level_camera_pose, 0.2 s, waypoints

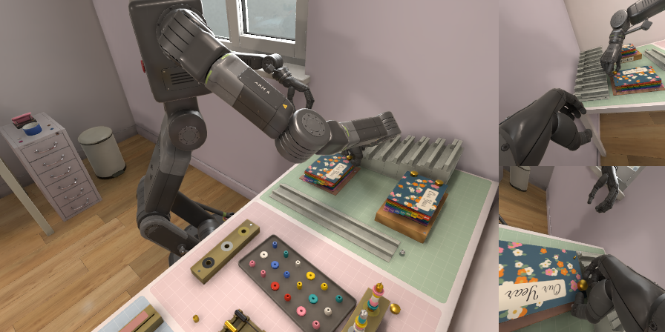R 309 607 801, -1 100 5, -19 -5 98, 16, tips 17 25 106, 17 69 108, 6 44 74, -10 41 66, -22 39 60. L 171 532 1058, 5 93 -37, -93 18 31, 31, tips 15 -24 124, 21 -70 125, 4 -69 125, -12 -70 122, -28 -72 109. Base. Camera 644, -4 60 80, 100 7 0
R577652450499600505481495598016t500500500i500500500m500500500r500500500l500500500 L543633515505593463407518531031t500500500i500500500m500500500r500500500l500500500 B500500500

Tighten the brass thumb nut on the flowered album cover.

R577652451497600504436495576008t501505500i501495500m499500500 L543633515505593462407518531031
